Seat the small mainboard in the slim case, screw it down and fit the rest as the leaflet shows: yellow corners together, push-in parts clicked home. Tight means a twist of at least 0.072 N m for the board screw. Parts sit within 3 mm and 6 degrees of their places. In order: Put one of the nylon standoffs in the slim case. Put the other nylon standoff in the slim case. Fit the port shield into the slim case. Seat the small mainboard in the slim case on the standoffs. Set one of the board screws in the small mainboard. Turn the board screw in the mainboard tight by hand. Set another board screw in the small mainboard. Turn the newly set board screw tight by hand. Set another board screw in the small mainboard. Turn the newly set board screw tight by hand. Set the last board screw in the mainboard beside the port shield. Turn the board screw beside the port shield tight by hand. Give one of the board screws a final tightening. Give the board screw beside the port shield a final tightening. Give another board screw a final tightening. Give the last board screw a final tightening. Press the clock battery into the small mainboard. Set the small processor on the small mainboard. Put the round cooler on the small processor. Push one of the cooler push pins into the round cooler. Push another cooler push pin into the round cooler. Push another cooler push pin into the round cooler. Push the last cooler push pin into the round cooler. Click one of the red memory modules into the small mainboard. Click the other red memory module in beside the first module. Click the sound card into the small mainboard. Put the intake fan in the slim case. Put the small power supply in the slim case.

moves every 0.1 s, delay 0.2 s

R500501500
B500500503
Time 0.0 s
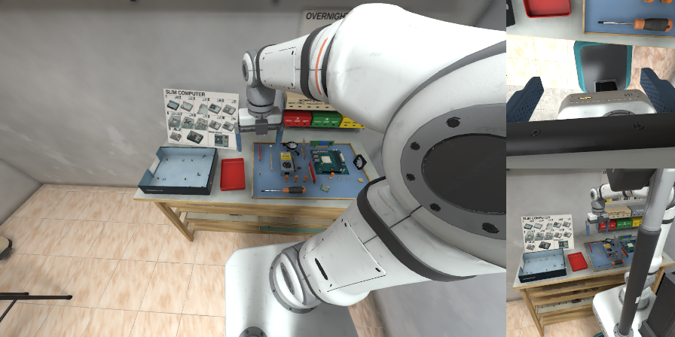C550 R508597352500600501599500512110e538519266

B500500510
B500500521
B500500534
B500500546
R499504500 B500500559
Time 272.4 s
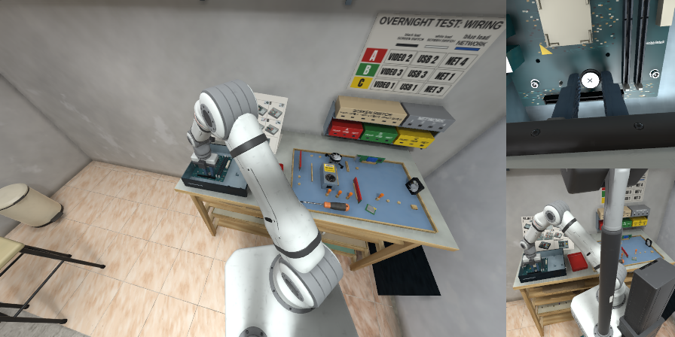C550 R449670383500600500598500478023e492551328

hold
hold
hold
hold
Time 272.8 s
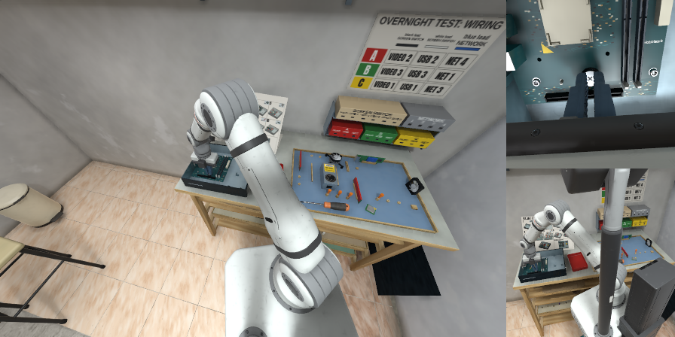C550 R449669383500600500598500478007e492551328

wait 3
R500505500
R500506500
R500507500
R500507500
R500508499
R500508499
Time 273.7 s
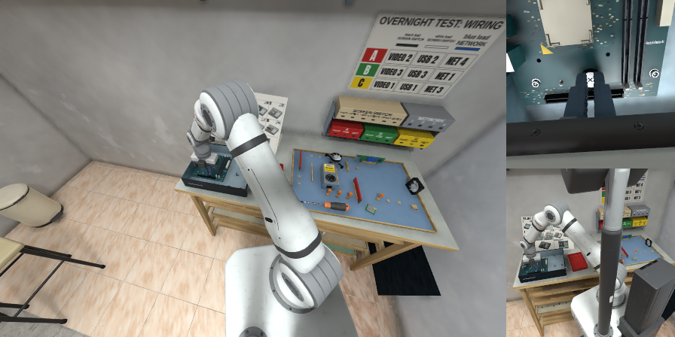C550 R449670383500600500598500478007e492551328

hold
hold
R503497499
R507485498500500500534
R518474495500501500500
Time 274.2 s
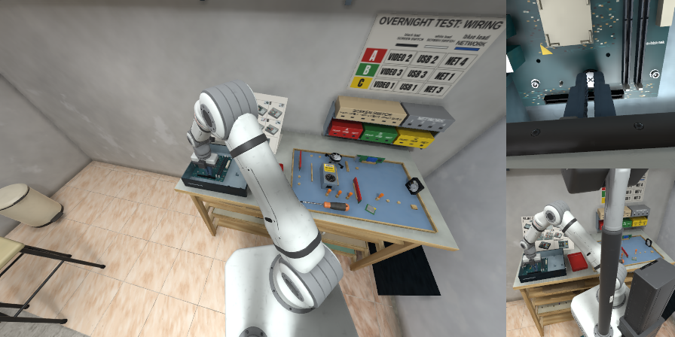C550 R449670383500600500598500479007e492551328

R531470491500502500500
R542475489500503500500
R549482487500503500500
R552490486500503499500
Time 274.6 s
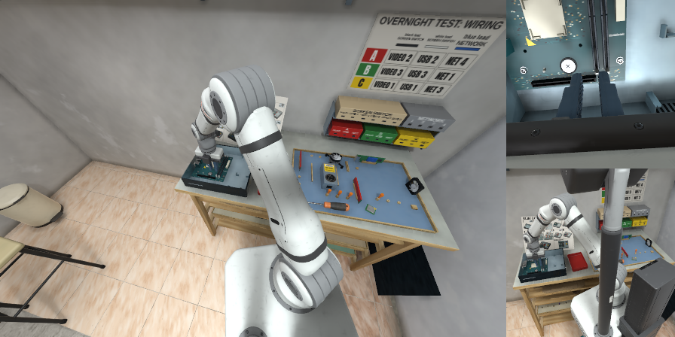C550 R461657380499600500597501476026e502540321

R553494486500504499500
R554497486499504499500
R555500485499503500500
R555502485500504500500
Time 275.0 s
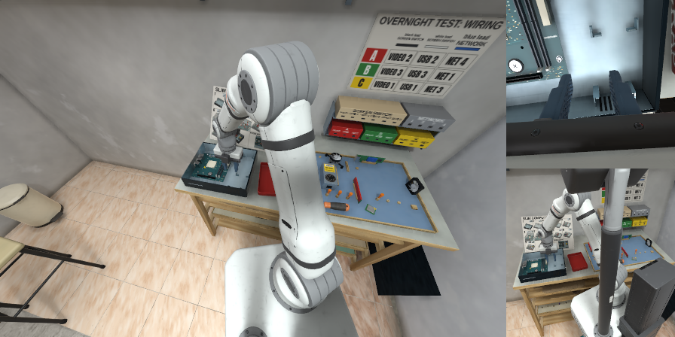C550 R484652374500600500596500471041e515531313

R554503485500504499500
R554504486500504499500
R555504486500504499500
R555504486500504499500
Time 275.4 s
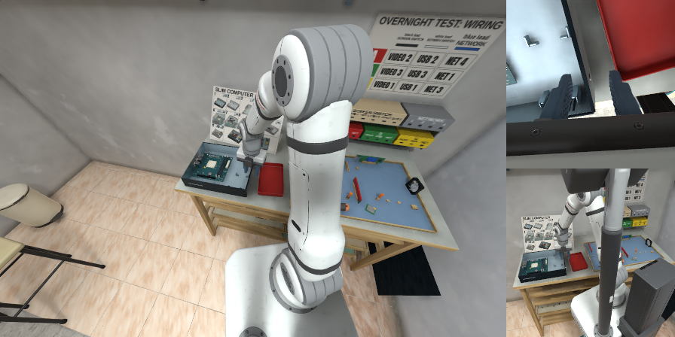C550 R508652368499600501594501465041e526526306

R554504486500505500500
R554504486499505500500
R555504486499504499500
R555504486500504499500
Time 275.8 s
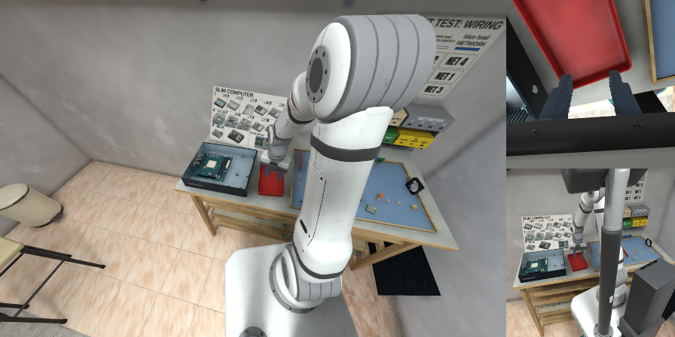C550 R534652361499600500591501458041e535524301

R555504486500505499500
R555504486500505499500
R555504486500504499500
R555504486500504499500
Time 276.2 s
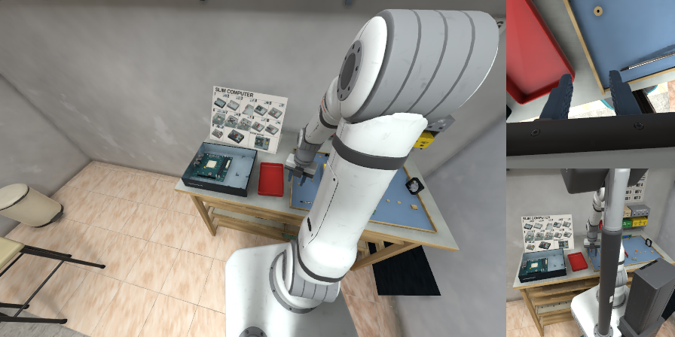C550 R555652355499600500588501453041e543523297

R555504487500504499500
R555504487500504499500
R556504486499504499500
R556504486499504499500
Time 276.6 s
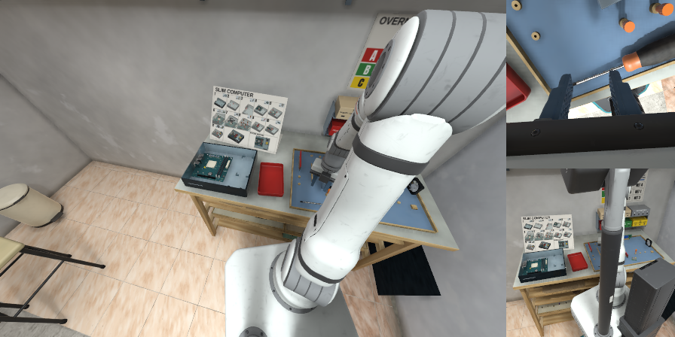C550 R578652349499600501585501448041e551523295

R556506487500504499500
R555508487500504499500
R555509486500503499500
R555512486499503499500
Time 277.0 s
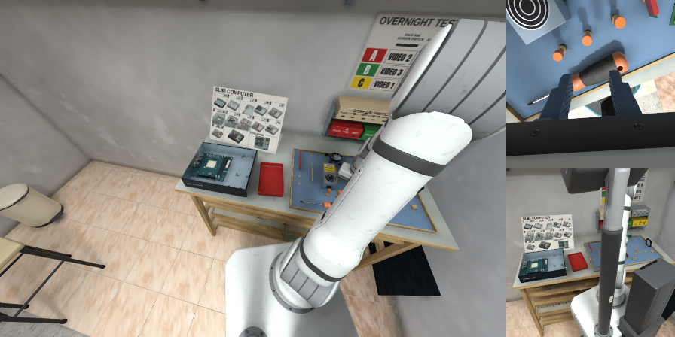C550 R602652343499600501582501443041e561526297

R554516487499503499500
R549523489500503499500
R542527490
R528528494500501499500
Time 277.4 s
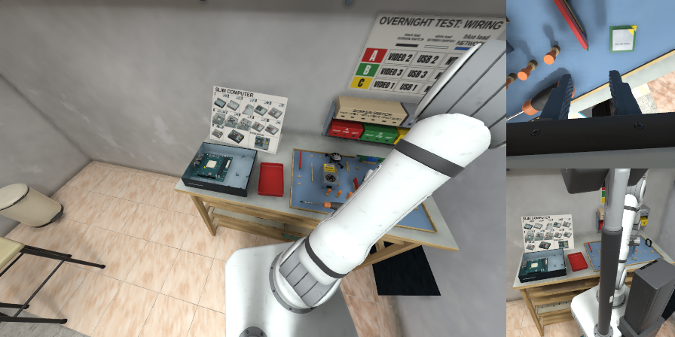C550 R624658337499600500579501439041e575531299

R514525497
R505517499
R502508500
hold
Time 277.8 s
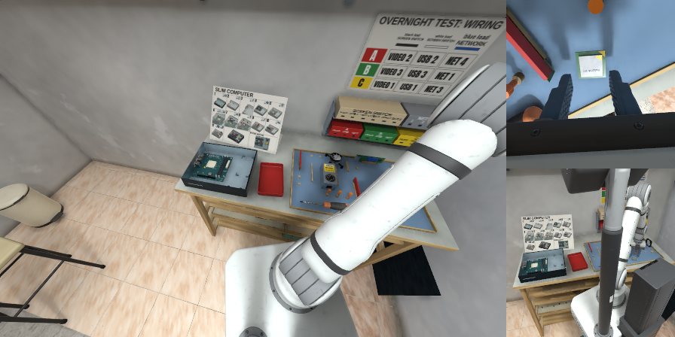C550 R632666335500600500579500438041e583536302

hold
R501511502500501500500
R501518503
R501520502500501500500
R500517501
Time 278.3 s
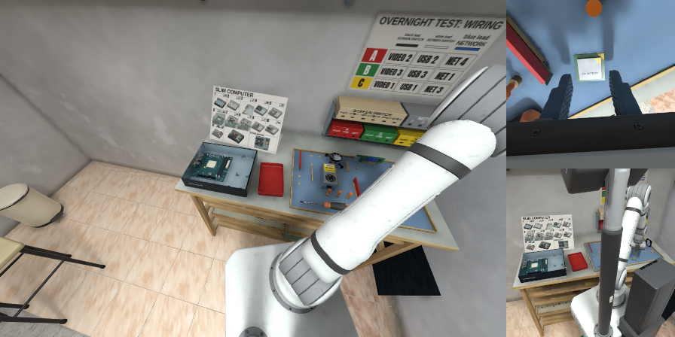C550 R632668336500600500578500438041e585538303

R500512500
hold
hold
hold
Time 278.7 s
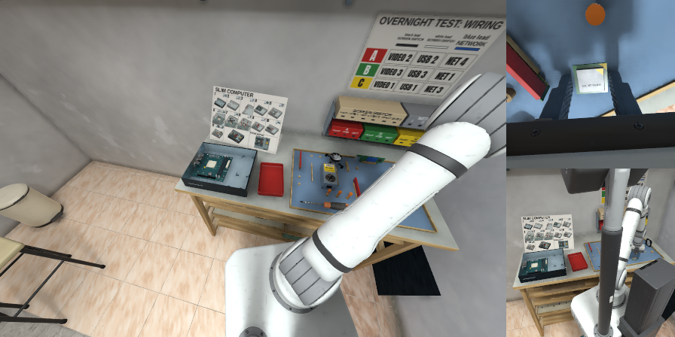C550 R632673336500600500578500437041e587540305

R500503499500500500460
hold
R499504500
hold
hold
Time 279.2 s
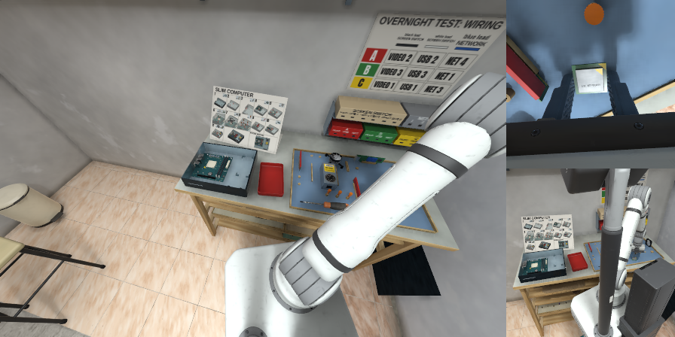C550 R632673336500600500578500437030e587540305

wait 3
R500499500
R500492500
R500486500
R501485500
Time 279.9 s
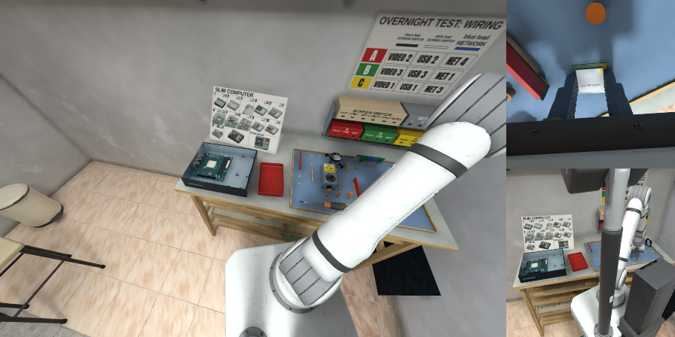C550 R632671336500600500578500437029e586539304

R501492500
R500500500
hold
hold
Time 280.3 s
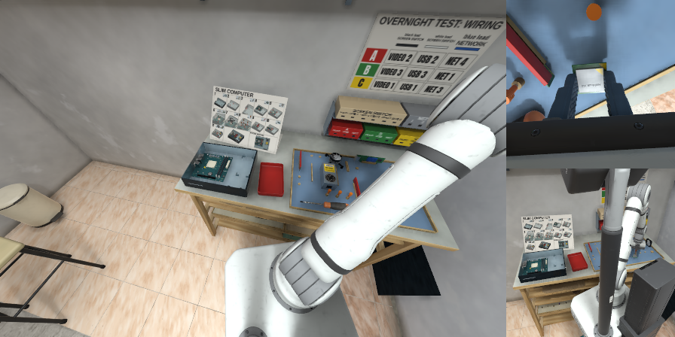C550 R632665336500600500578500437029e583536302

R496494501
R490484503500499500500
R477480508500493500500
R465482512500486500500
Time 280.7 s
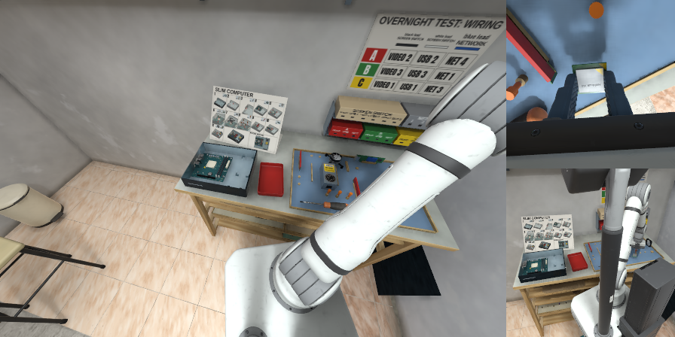C550 R630661337500600500578500437029e580534300

R458487515500481500500
R455491516500478501500
R454496516500477501500
R453498516500477501500
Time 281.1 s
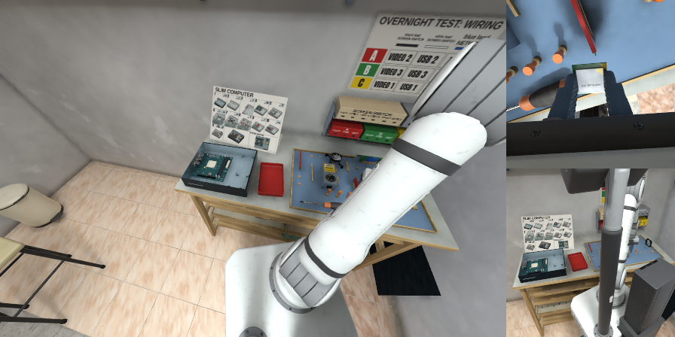C550 R613653343500600500592500460029e567528299

R453500516500476500500
R453502516500474500500
R453503517500473501500
R453503517500473501500
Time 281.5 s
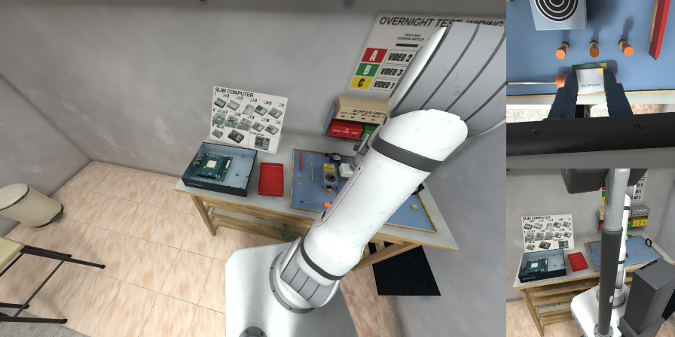C550 R593652349501600500600499495029e557525298

R453503517501472501500
R453504517501471501500
R453504517500470501500
R452504517500469501500
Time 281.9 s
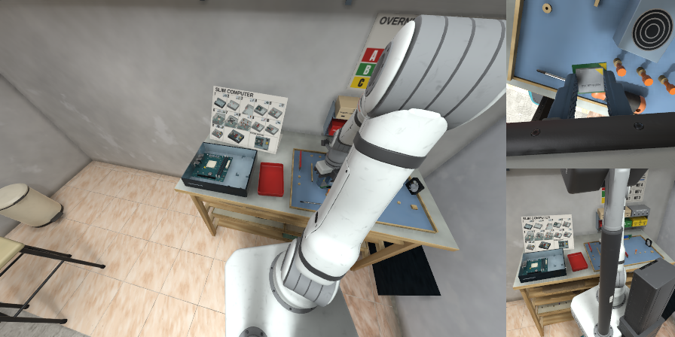C550 R573651357501600500593499536029e549524300

R452504517500468501500
R453505517500468501500
R453505517500467501500
R453504517500467501500
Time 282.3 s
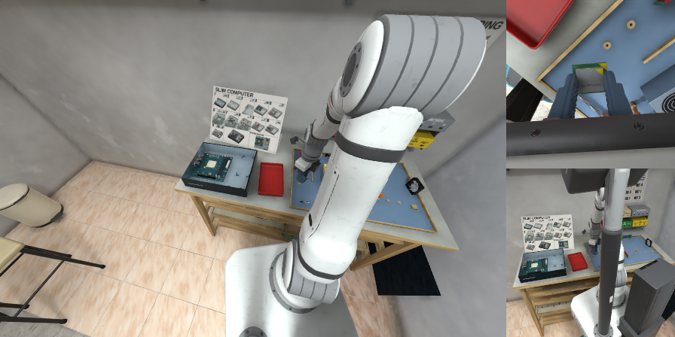C550 R552651364500600500567500574029e542525303

R453504517500467501500
R453504518501467501500
R452504517500467501500
R452504517500468501500
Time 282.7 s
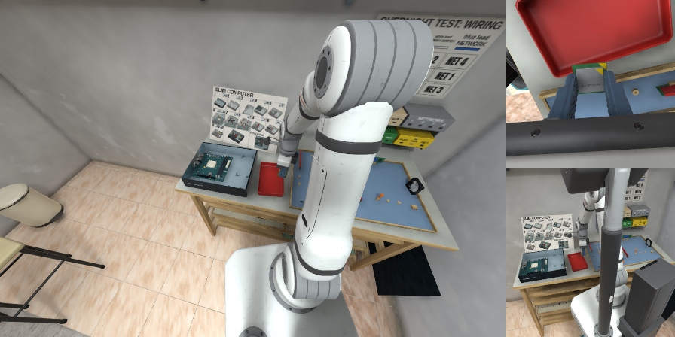C550 R532652371500600500523500597029e535526307

R452504518500468501500
R453504518500469501500
R453504517500470501500
R453504517500471501500
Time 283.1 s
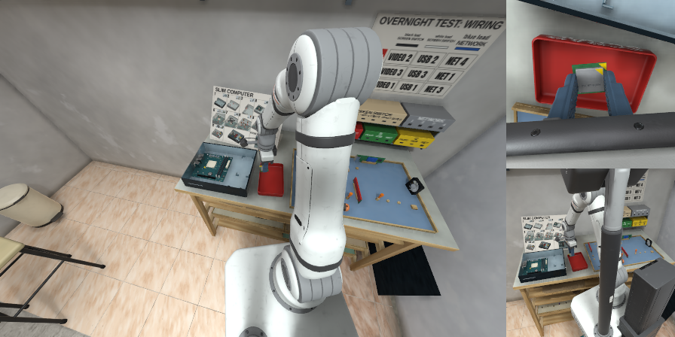C550 R511651378500600499476501597029e527529313

R452504517500472501500
R452505517500472501500
R453506517501473501500
R453506517501475501500
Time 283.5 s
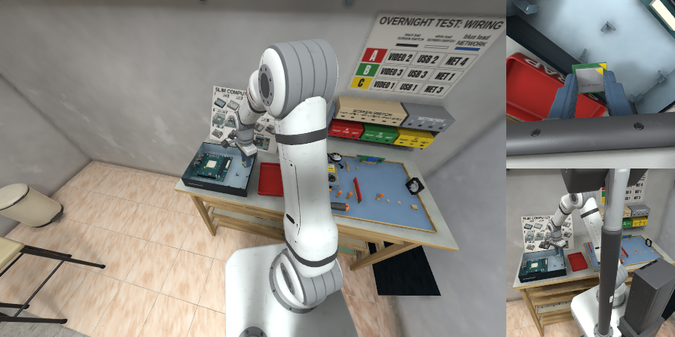C550 R490652385500600499438501578029e517534319

R453507517500476500500
R453508516500477500500
R453511516500477501500
R455514516500478501500
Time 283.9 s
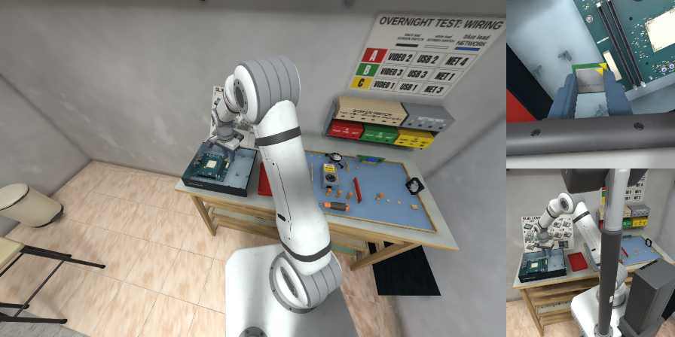C550 R470653392501600499414501550029e506542326

R458519515500481501500
R463522513500485501500
R475524509501492501500
R487523505
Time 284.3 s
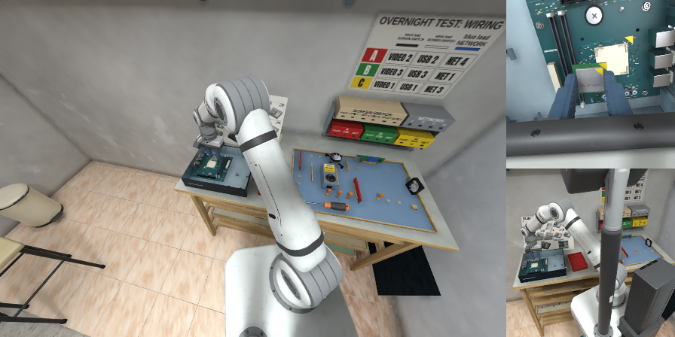C550 R450660399500600499402500522029e496553333

R495515501500500500500
R499507500
hold
hold
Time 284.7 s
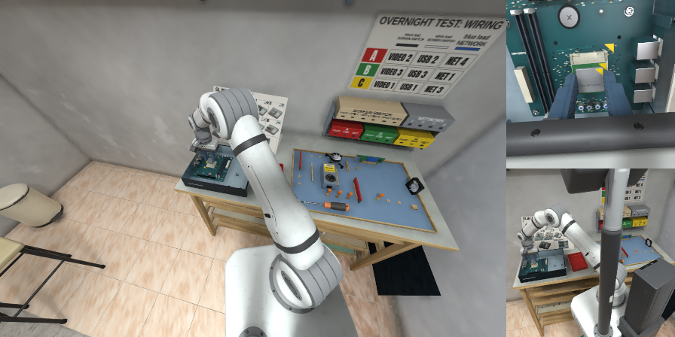C550 R448664400500600499402500521029e493557335

hold
hold
R500509499
R499514499
R499515499
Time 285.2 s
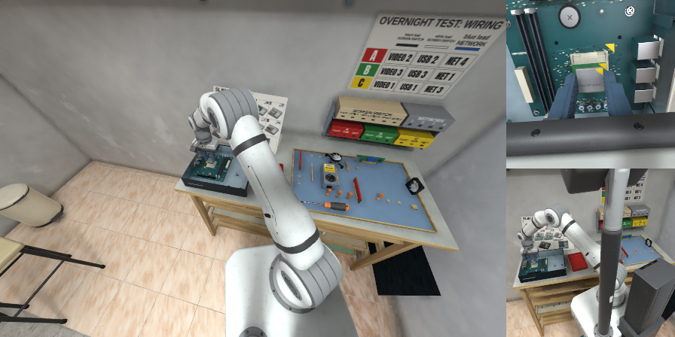C550 R448665400500600499402500522029e492558335

R500513500
R501510499
R500508500
R500506500
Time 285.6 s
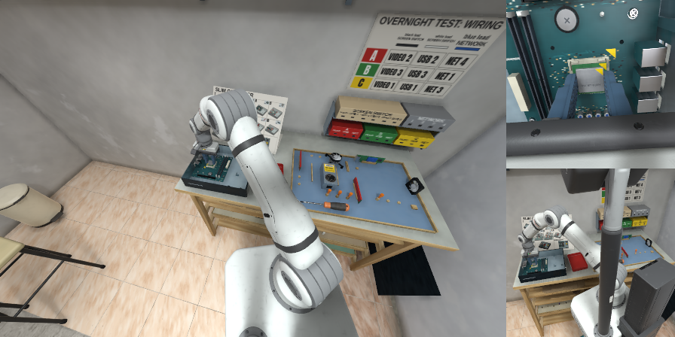C550 R448669400500600499402500522029e491559336

R500506500
R500506500
R500506500
hold
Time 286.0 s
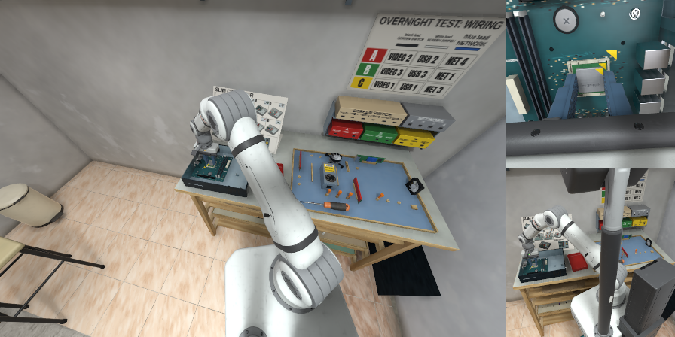C550 R448670400500600500402500522029e491560337

R500506499500500500500
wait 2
R500505499500500500515
R500504499500500500507
hold
R500503500
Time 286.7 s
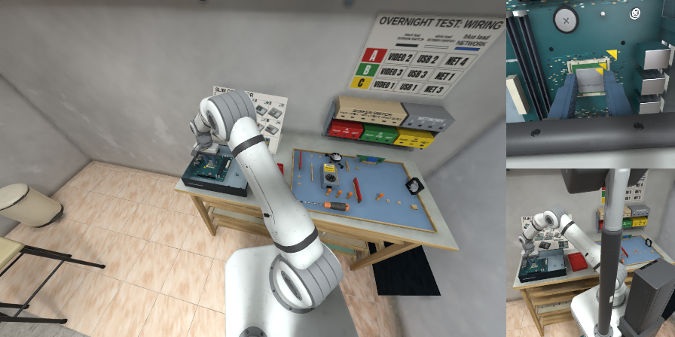C550 R448670400500600500402500521036e491560336

hold
hold
hold
hold
R503493500
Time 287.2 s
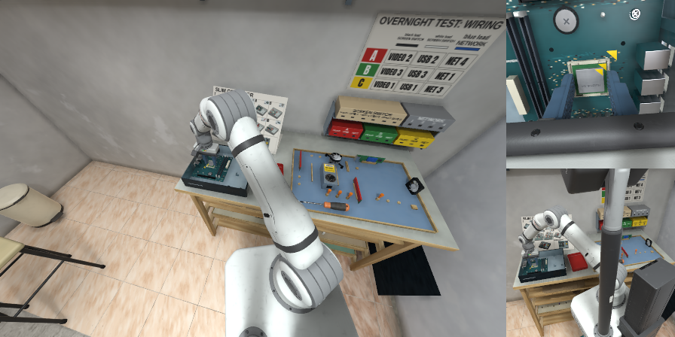C550 R448670400500600500402500522036e491559336

R508482500500501500532
R522476500500505500500
R535476501500509500500
R545481502500511500500
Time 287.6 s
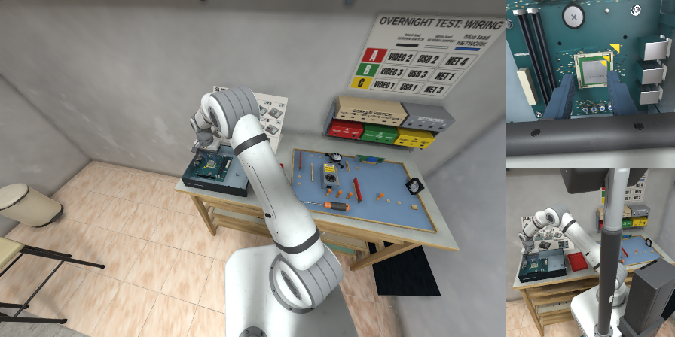C550 R452662400500600500403500525043e495554334

R550487502499512500500
R553492502499513500500
R554496502500514499500
R554499501500515499500
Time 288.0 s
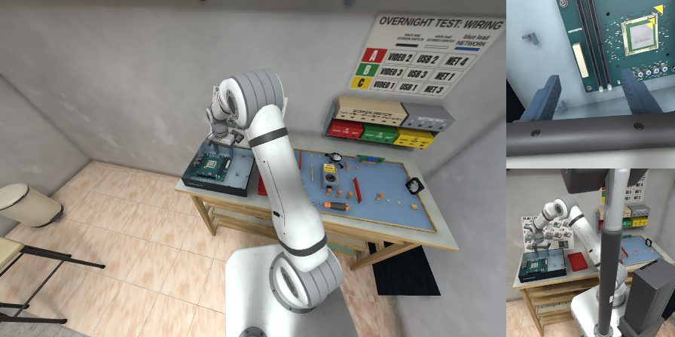C550 R476654401499600500410499544068e507545331

R554501501500515499500
R555502502500516500500
R555503502500516500500
R555504502500517499500
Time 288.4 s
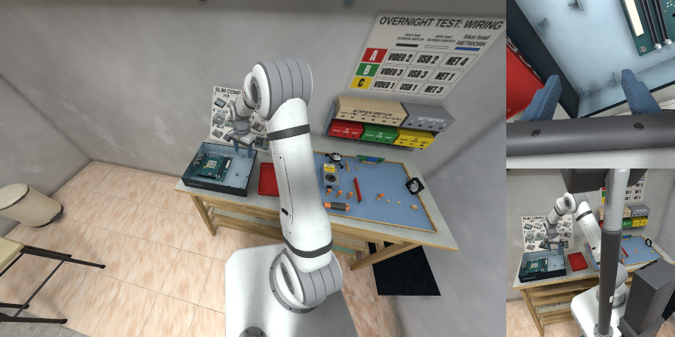C550 R497653401499600500421499561068e519541330

R554503502500518499500
R554503502500518499500
R555504502500518499500
R555504502500518500500
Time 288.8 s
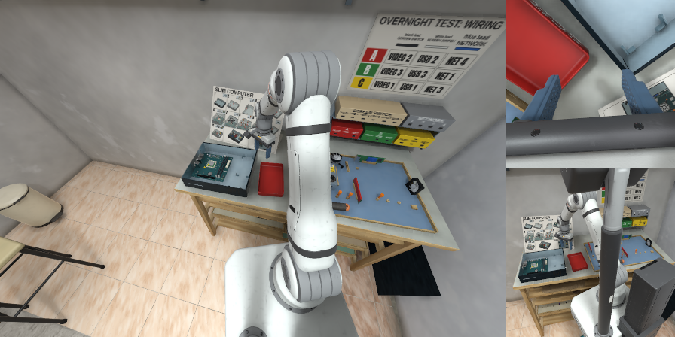C550 R521653402500600500440500580068e530539329

R554504502500518500500
R554504501500518499500
R554504502500518499500
R555504502500517499500
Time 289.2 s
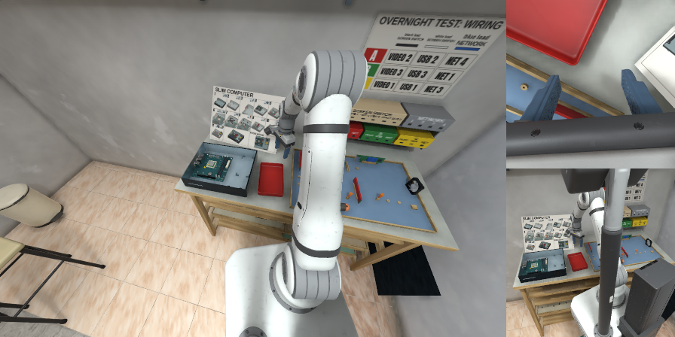C550 R547653403500600500467500594068e540539330

R555504502500517500500
R555504502500516500500
R555504502500515499500
R554505502500514499500
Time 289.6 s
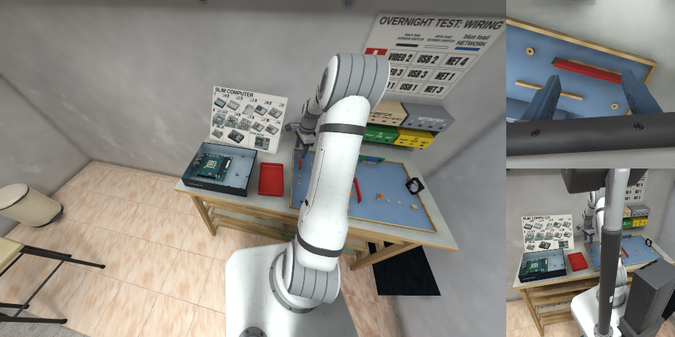C550 R568653404499600500488500599068e551541331

R554505502500514499500
R555506502500514499500
R554508502500513500500
R551510502500511500500
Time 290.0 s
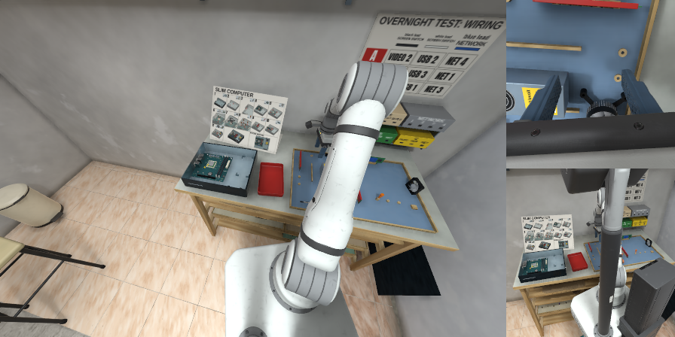C550 R592653405500600500510500600068e563545333

R546512502500509499500
R533514501500505499500
R520515501
R510511500
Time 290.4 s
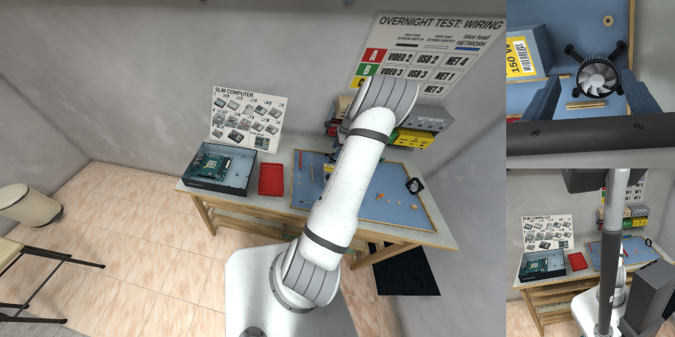C550 R611657406500600500523500597068e573552335

hold
hold
R499504500
hold
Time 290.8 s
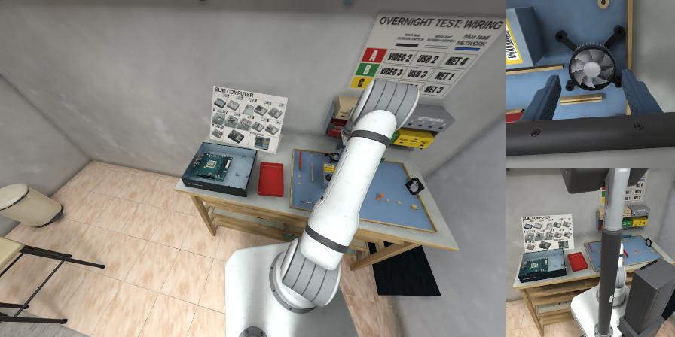C550 R614659406500600500523500597068e575554336

hold
R499512501
R498520503
R499523502
R500519501
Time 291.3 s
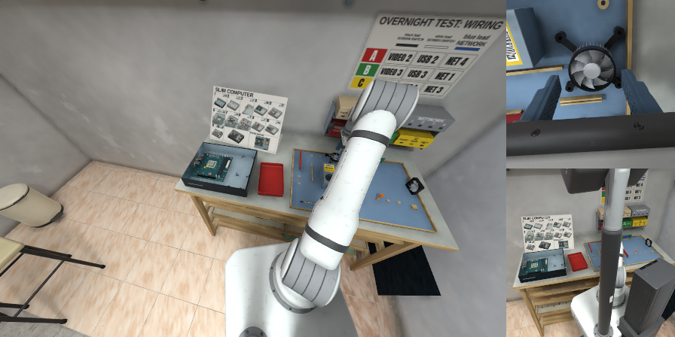C550 R613661406500600500523500597068e575556338

R500513499
hold
hold
hold
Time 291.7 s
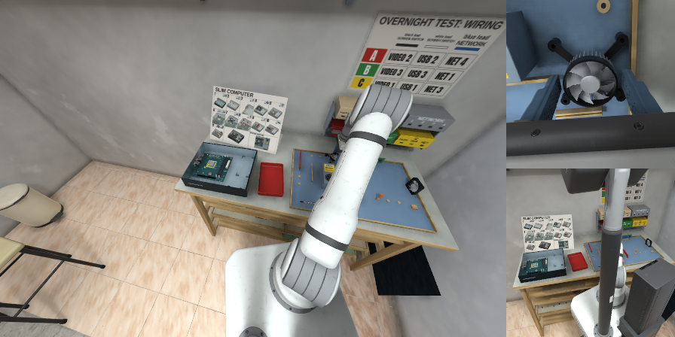C550 R613667407500600500523500597068e576558339

R500504500500500500460
R500504500500500500460
R500503500500500500460
R500503500500500500460
R500503500500500500490
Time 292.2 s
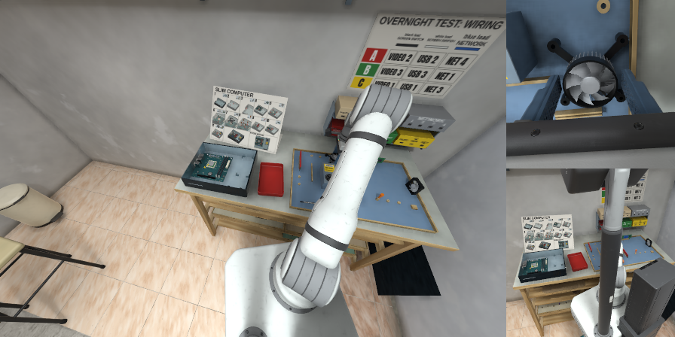C550 R613667407500600500523500597059e576558339

R500503500500500500490
R500503500500500500490
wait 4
R500498500
R500492500
R500486500
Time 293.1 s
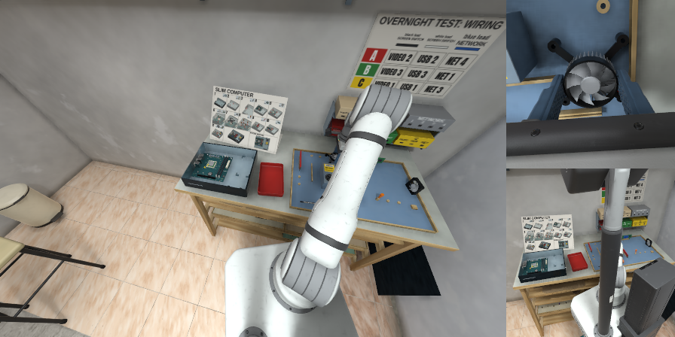C550 R613666407500600500523500597057e575557339

R500484499
R500491500
R500499500
hold
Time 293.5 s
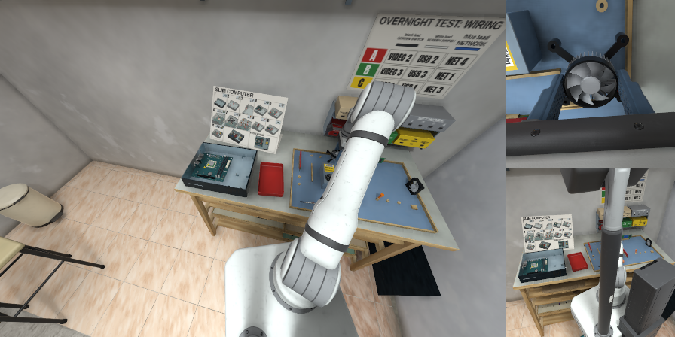C550 R613659407500600500523500597057e574554337

hold
R495493499
R489483499
R475479499
